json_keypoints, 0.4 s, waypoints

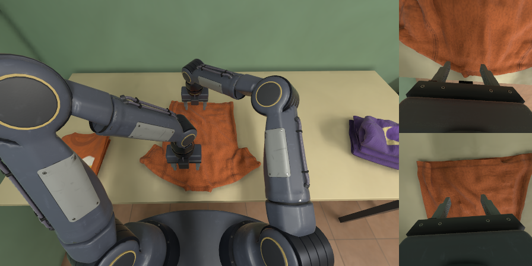R 627 18 75, 17 0 -98, 0 -100 0, 73. L 324 48 77, 0 -1 -100, 1 -100 1, 72. Base. Head 0 54. Camera 46 0 680, 58 0 -81, 0 -100 0
{"right": {"points": [606.5, 18.1, 193.4, 627.2, 64.6, 75.3, 627.3, -27.9, 75.2]}, "left": {"points": [324.4, 49.0, 196.9, 324.5, 2.5, 77.2, 323.7, 94.3, 76.7]}, "base": [0.0, 0.0, 0.000], "head": [-0.002, 0.949]}

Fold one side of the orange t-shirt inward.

{"right": {"points": [620.0, 62.9, 205.3, 658.1, 99.2, 91.6, 658.2, 27.6, 91.4]}, "left": {"points": [363.9, 124.2, 215.6, 363.6, 88.5, 95.6, 363.1, 160.2, 95.7]}, "head": [-0.002, 0.947]}
